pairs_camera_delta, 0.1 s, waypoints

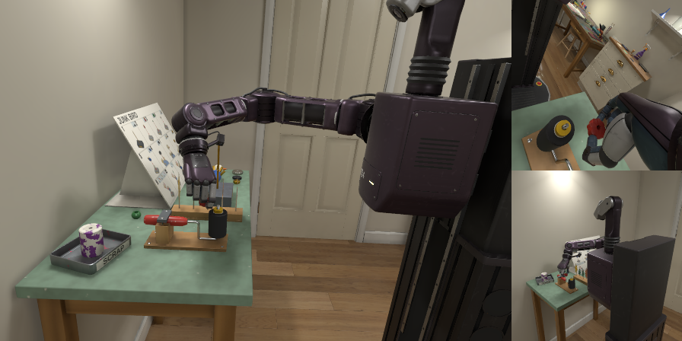R -114 79 671, -8 95 29, 44 30 -85, 13, tips 14 21 91, 15 56 92, 5 37 53, -8 35 47, -18 35 43. Base. Camera 400, 7 -95 -30

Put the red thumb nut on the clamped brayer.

position x=+22 y=-9 z=+27 rotation rx=+1.0 ry=-12.1 rz=-4.1 grip=-13 thumb thumb_x=+0 thumb_y=+6 thumb_z=-2 index index_x=+1 index_y=-8 index_z=-3 middle middle_x=+0 middle_y=+0 middle_z=+0 ring ring_x=+0 ring_y=-1 ring_z=+1 little little_x=+1 little_y=-1 little_z=+0 | base forward=+0 left=+0 turn_left=+0.0
